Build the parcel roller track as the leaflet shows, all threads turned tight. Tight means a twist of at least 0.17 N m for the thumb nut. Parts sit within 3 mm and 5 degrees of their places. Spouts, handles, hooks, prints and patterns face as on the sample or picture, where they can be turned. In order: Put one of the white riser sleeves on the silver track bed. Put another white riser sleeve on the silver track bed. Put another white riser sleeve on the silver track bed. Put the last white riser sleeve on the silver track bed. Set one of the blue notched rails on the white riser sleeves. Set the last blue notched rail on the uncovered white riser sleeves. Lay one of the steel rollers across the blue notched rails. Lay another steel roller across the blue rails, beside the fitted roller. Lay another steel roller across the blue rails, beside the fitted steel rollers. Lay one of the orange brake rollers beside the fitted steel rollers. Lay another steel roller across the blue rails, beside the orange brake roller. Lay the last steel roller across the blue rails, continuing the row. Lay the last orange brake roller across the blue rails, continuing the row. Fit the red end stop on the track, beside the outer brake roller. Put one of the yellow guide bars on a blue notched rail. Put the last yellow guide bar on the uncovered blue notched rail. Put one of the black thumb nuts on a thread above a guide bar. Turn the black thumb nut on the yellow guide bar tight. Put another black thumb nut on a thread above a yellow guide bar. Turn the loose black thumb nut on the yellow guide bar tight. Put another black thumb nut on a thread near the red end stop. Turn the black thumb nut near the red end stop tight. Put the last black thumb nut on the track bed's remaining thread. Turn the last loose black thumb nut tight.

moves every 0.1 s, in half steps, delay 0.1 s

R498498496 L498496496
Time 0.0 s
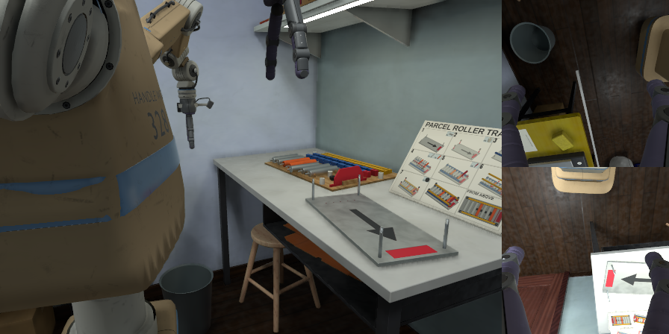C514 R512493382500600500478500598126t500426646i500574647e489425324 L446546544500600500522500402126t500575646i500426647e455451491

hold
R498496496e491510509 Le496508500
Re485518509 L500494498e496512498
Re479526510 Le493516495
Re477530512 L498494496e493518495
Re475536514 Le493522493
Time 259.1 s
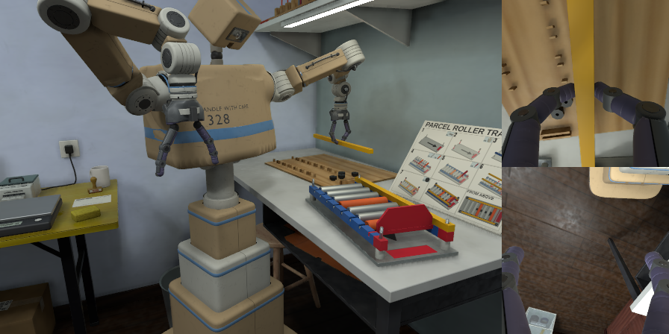C514 R462543443500600500575500566126t500426646i500574647e410457433 L600568640500600501594499533013t500514645i500485646e594476591

B505495501
B511489502
B516483503
L497494494500500500500 B521478504
B527473505
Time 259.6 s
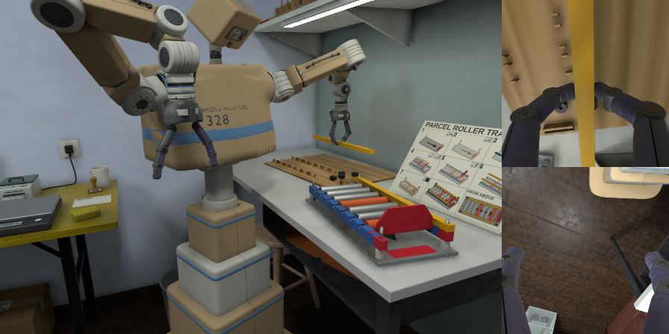C514 R462543436500600500575500566126t500426646i500574647e410457426 L599568633500600500594500534013t500514645i500485646e593476585

L498496500 B532468506
B536463507
B539460507
B543456508
B546453508
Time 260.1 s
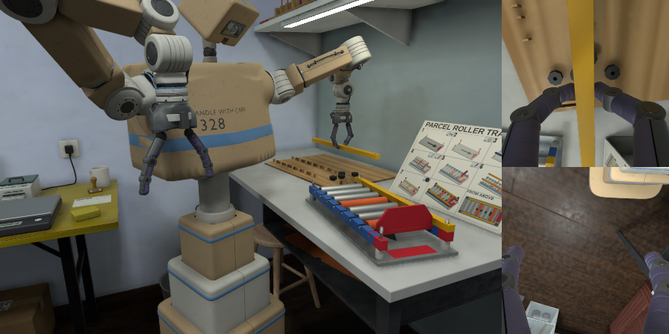C514 R463543409500600500573500568126t500426646i500574647e411457400 L595567610500600500593500536013t500514645i500485646e590476563

B548451509
B549450509
B551448509
B550449509
B550450509
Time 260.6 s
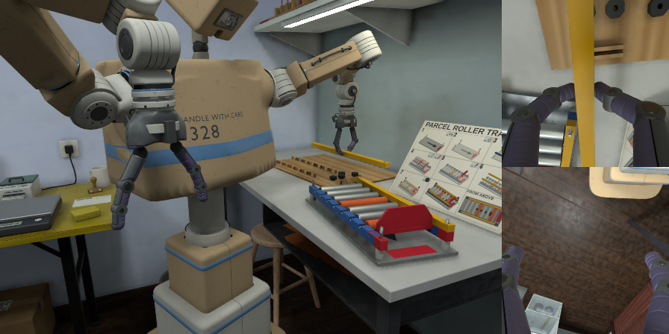C514 R465543371500600500571500571126t500426646i500574647e413457361 L590567576500600500592500540013t500514645i500485646e587476530

B549451509
B546453509
B544455508
B542457508
B538461507
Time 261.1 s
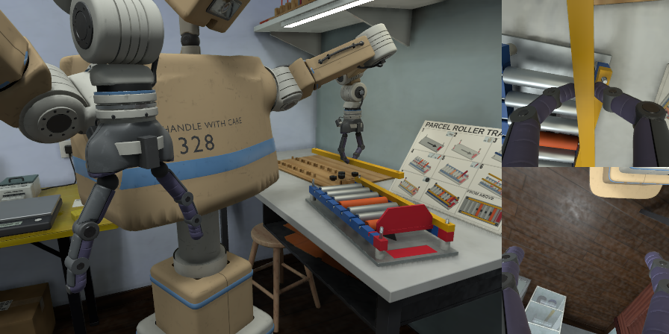C514 R468543335500600500568500573126t500426646i500574647e417457323 L587568544500600500591500543013t500514645i500485646e585476498

B534465506
B530470505
B524475505
B519480504
B513487502
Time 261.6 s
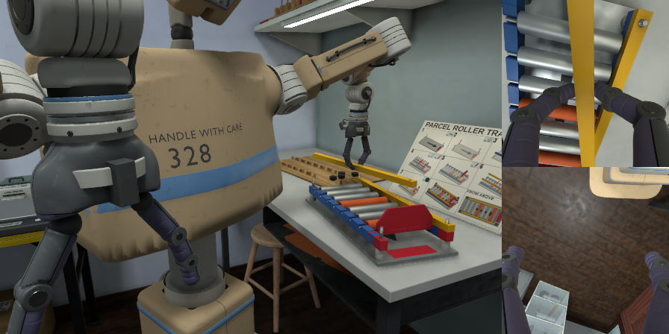C514 R471543311500600500567500574126t500426646i500574647e420457297 L585567523500600500590500544013t500514645i500485646e584476475

B508492501
hold
hold
L491496493500502500500
L482496478500504500500
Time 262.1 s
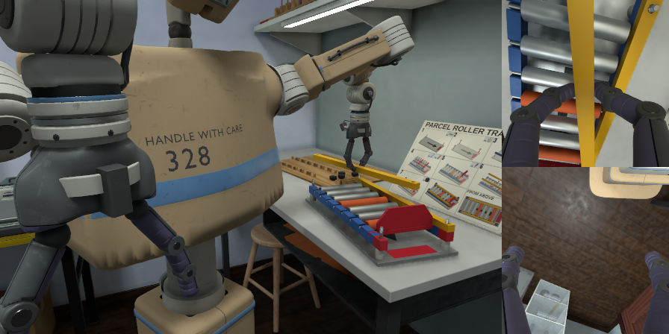C514 R471543308500600500567500575126t500426646i500574647e421457291 L584568520500600500590500545013t500514645i500485646e584476471

L468494459500508500500
L457494448500512500500
L446496437500514500500
L437496427498516500500
L435496420498516500500
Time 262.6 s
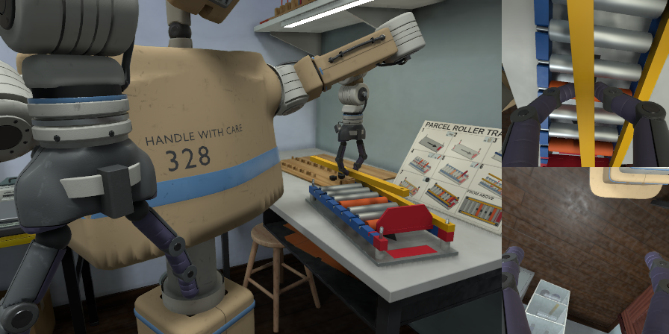C514 R471543308500600500567500575126t500426646i500574647e421457291 L574568507501600501593499536013t500514645i500485646e586476461

L435496422498516500500
L450496440498512502500e495492466
L467498463498508502500e469436493
L482498483e449406515
L491494495e463438513
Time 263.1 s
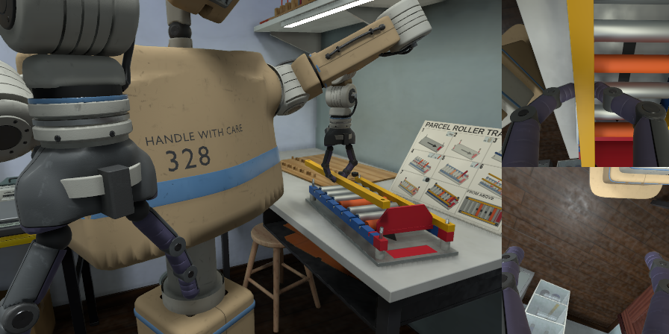C514 R472543307500600500567500575126t500426646i500574647e421457291 L562568491501600500597499525013t500514645i500485646e583470452

Le488482499
L500496500
L500498500500502500500
hold
hold
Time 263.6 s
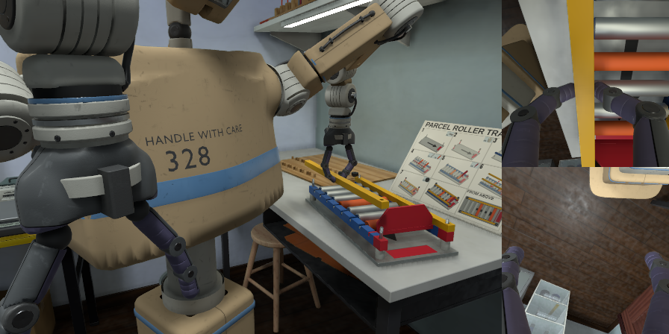C514 R472543307500600500567500575126t500426646i500574647e421457291 L562568491500600500597500524013t500514645i500485646e579462453

hold
R498500500
Re508494495 L498498500e506496503
Re511486491 Le511492509
Re513482489 Le513490515
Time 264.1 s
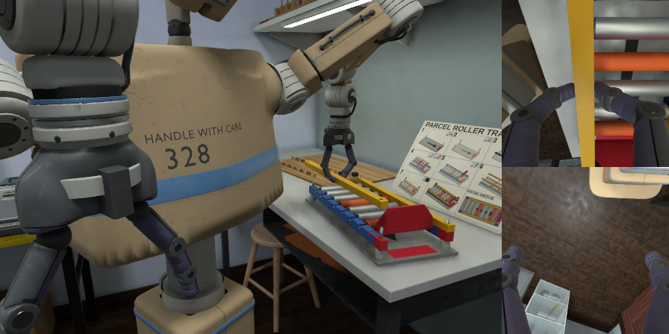C514 R472543307500600500566500575126t500426646i500574647e421456291 L562568490500600500597500524013t500514645i500485646e579462454

R496500500e515482489 Le513490515
Re517480488 Le514490517
Re519480486 Le514490517
Re519480486 Le514490517
Re517480488 Lt500474487i500539475e511490515
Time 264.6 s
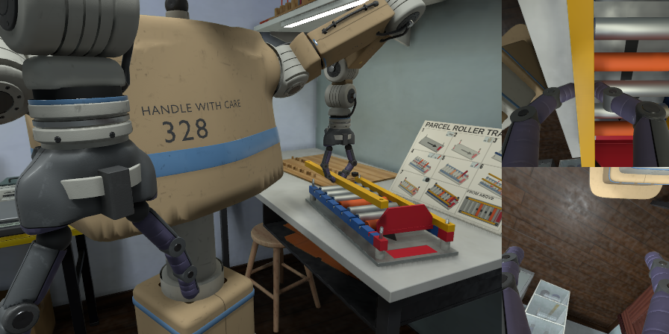C514 R472543308500600500567500575126t500426646i500574647e425451288 L562568491500600500597500524013t500514645i500485646e583459459

Re517482490 Le509490513
R496496500e513486491 Le507490509
Re511490493 L498494500e505492506
Le504494502
hold
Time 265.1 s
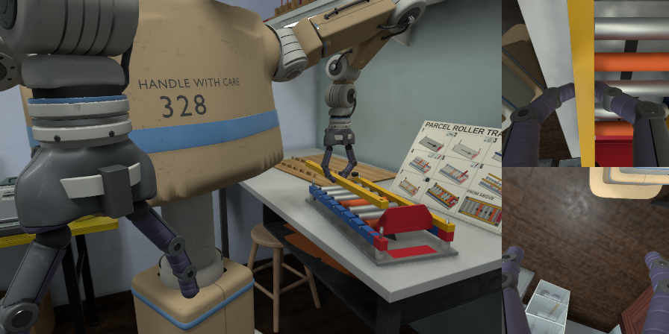C514 R471543308500600500566500575126t500426646i500574647e429447285 L562568491500600500597500524013t500514645i500485646e585457464

hold
hold
hold
L497502494
L499510490502502500500
L501518486504504502500
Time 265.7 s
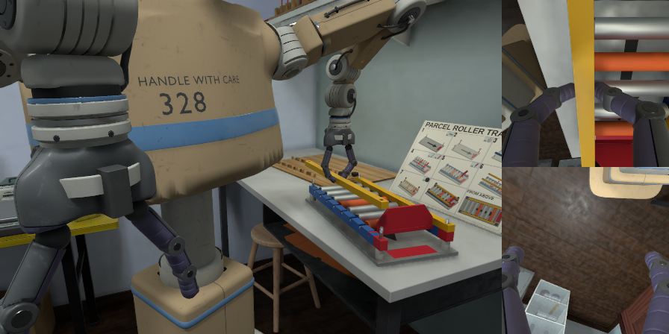C514 R471543308500600500566500575126t500426646i500574647e430446285 L562568490500600500597500524013t500514645i500485646e585457464

R498498500 L502522482504504502500
L501518484502504502500
L501512488
L499504494502502500500
hold
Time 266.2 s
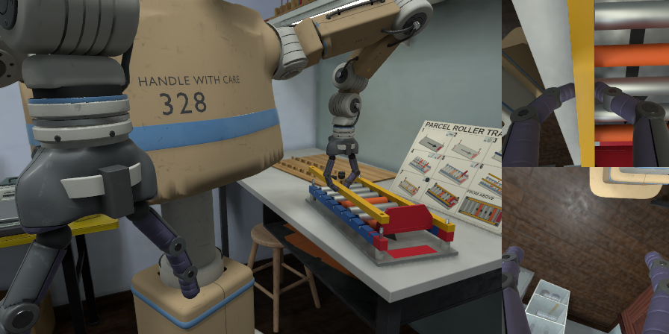C514 R472543307500600500566500575126t500426646i500574647e430446285 L563574486499600502598501521013t500514645i500485646e587462460

L496496498
hold
hold
L498496500
L498498500
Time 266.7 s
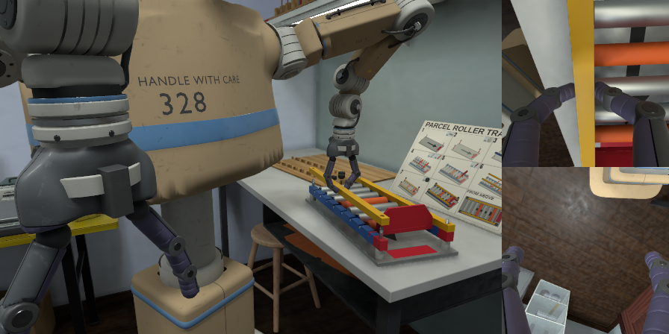C514 R471543308500600500566500575126t500426646i500574647e430446285 L563574486499600503598500520013t500514645i500485646e588462459

L498504500
L498510500
L498508500
L498506500
L498506500
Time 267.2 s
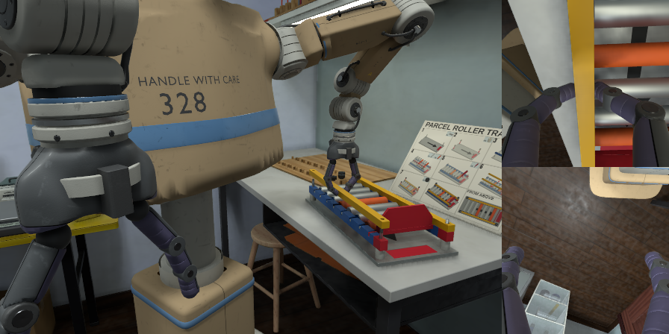C514 R472543308500600500566500575126t500426646i500574647e430446285 L563576486499600503598500521013t500514645i500485646e588464459

L498506500
L496504500
L496502500498500500500
L498502500
L498502500498500498500
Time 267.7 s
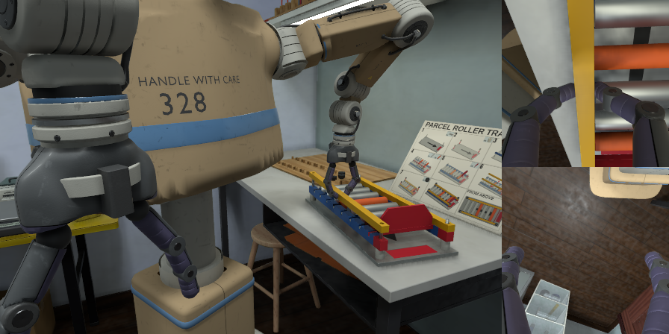C514 R472543308500600500566500575126t500426646i500574647e430446285 L563579486499600502598501520013t500514645i500485646e588466461

L496502500
L496500500
L496502500498500500500
L498502500
hold
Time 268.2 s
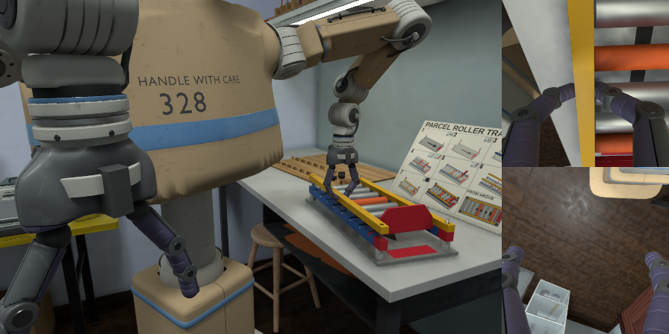C514 R471543308500600500566500575126t500426646i500574647e430446285 L563580486499600501598500521013t500514645i500485646e588467463

hold
hold
L498498500
L498500500
L500502500
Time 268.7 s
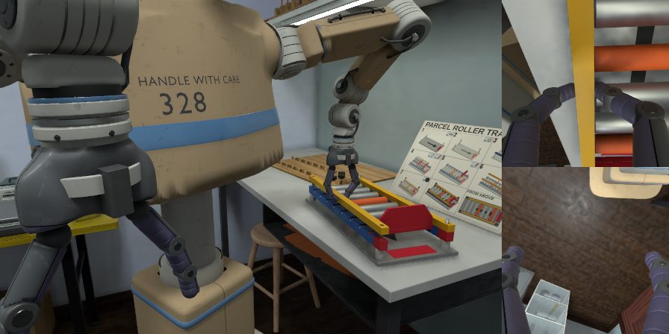C514 R472543308500600500566500575126t500426646i500574647e430446285 L563581486499600501598501521013t500514645i500485646e589468463

L500502500
L496500500
L492500499
hold
L496496496
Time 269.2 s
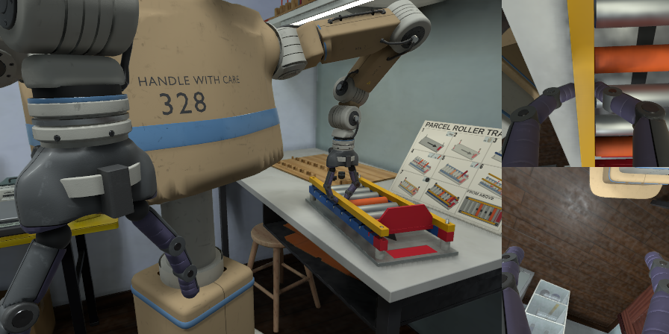C514 R472543308500600500566500575126t500426646i500574647e430446285 L563582486499600501598501521013t500514645i500485646e589469463

L500496498
L504498500
L502498504
L499498506
L494498505
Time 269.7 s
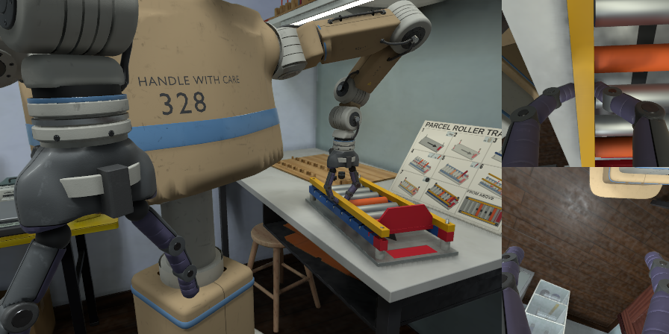C514 R471543308500600500566500575126t500426646i500574647e430446285 L563583486499600500598501521013t500514645i500485646e589469463

L492498501
L494500501
L498502500
L500504500
L498506498
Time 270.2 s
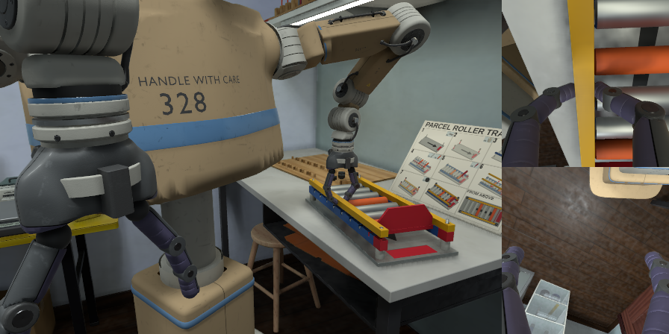C514 R472543308500600500566500575126t500426646i500574647e430446285 L563583486499600501598501521013t500514645i500485646e589470464

L498504498
L498500500
hold
hold
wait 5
L498500498t500486494i500522490
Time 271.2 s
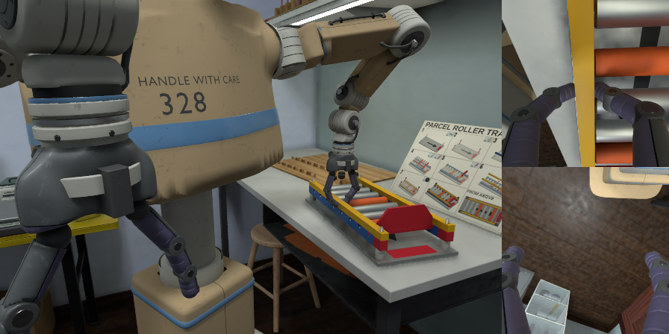C514 R472543308500600500566500575126t500426646i500574647e430446285 L563585486499600501598501521013t500514645i500485646e589471464

L498502498t500499500i500501500
Lt500502500i500498500
Lt500504500i500496500
Lt500504500i500496500
hold
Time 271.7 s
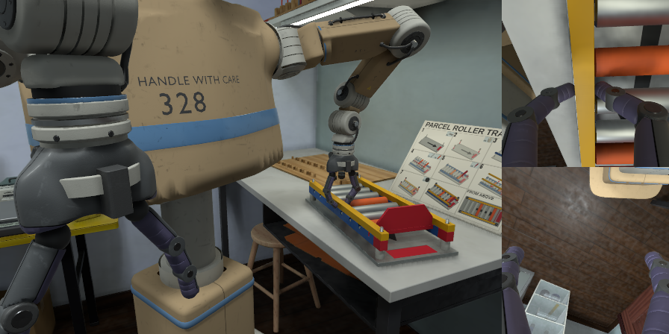C514 R471543308500600500566500575126t500426646i500574647e430446285 L563586486499600501598501521020t500518646i500482646e589472464

L496494502t500503500
L496484500i500498500
L498472500t500502500
L502452504500496498500
L505438510498490500500t500506500i500494500
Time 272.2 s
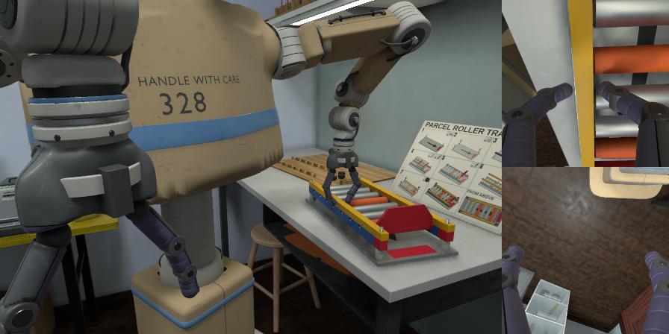C514 R472543308500600500566500575126t500426646i500574647e430446285 L563582486499600501598501521027t500522646i500479646e589470463

L516432521498482500500
L529438532500472500500
L536454539500466500500e488462495
L538474541500464500500e491478509
L540486543500464500500
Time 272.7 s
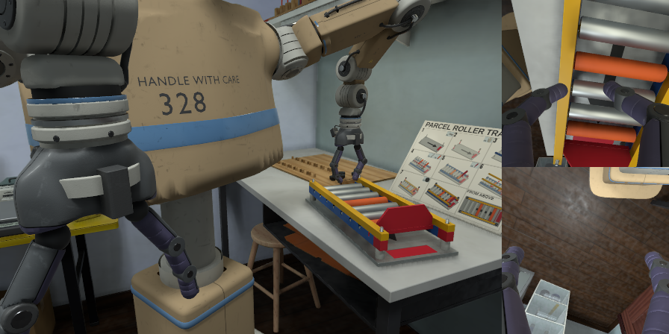C514 R471543307500600500566500575126t500426646i500574647e430446285 L570567493499600500591501542038t500527646i500473646e586457460

L538494543500464498500
L538496541502464498500
L538496541502464500500
L540496543500462500500
L538498541500464498500
